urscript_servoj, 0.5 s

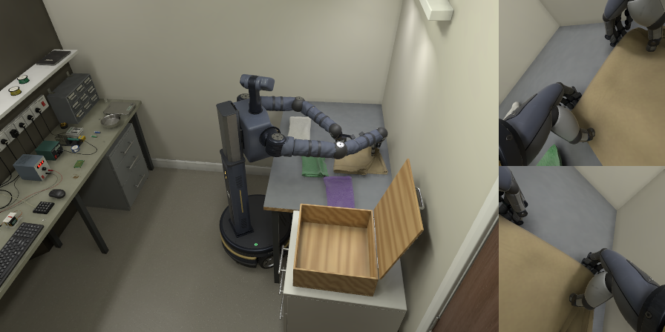R joints 80 27 -81 40 107 -64 -52, 713 -230 20, -3 -6 -100, 55 83 -6, 56, tips 15 11 124, 21 82 125, 4 82 125, -13 83 121, -27 83 111. L joints 83 -14 -95 63 55 -98 113, 551 -131 19, -5 -4 -100, -81 -58 6, 57, tips 15 -10 124, 21 -82 125, 4 -81 125, -12 -82 122, -28 -82 109. Torso joints 591. Base. Camera -551 -1620 1517, 23 71 -67, 93 -37 -7
servoj([1.4046, 0.4773, -1.4176, 0.6930, 1.8611, -1.1090, -0.9010]) # right
rq_move(107) # right
set_thumb([0.015, 0.011, 0.124]) # right
set_index([0.021, 0.082, 0.125]) # right
set_middle([0.004, 0.082, 0.125]) # right
set_ring([-0.013, 0.083, 0.121]) # right
set_little([-0.027, 0.083, 0.111]) # right
servoj([1.4510, -0.2468, -1.6517, 1.1007, 0.9563, -1.7040, 1.9686]) # left
rq_move(105) # left
set_thumb([0.015, -0.010, 0.124]) # left
set_index([0.021, -0.082, 0.125]) # left
set_middle([0.004, -0.081, 0.125]) # left
set_ring([-0.012, -0.082, 0.122]) # left
set_little([-0.028, -0.082, 0.109]) # left
set_torso([0.591])
set_base([0.000, 0.000, 0.0000])

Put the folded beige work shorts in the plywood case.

servoj([1.4061, 0.4819, -1.4206, 0.6901, 1.8558, -1.1242, -0.9022]) # right
rq_move(147) # right
set_thumb([0.015, 0.018, 0.124]) # right
set_index([0.021, 0.073, 0.125]) # right
set_middle([0.004, 0.073, 0.125]) # right
set_ring([-0.013, 0.073, 0.121]) # right
set_little([-0.028, 0.091, 0.109]) # right
servoj([1.4467, -0.2541, -1.6441, 1.1008, 0.9614, -1.7076, 1.9736]) # left
rq_move(147) # left
set_thumb([0.015, -0.017, 0.124]) # left
set_index([0.021, -0.073, 0.125]) # left
set_middle([0.004, -0.071, 0.125]) # left
set_ring([-0.012, -0.072, 0.122]) # left
set_little([-0.028, -0.070, 0.109]) # left
set_base([0.000, 0.000, 0.0002])
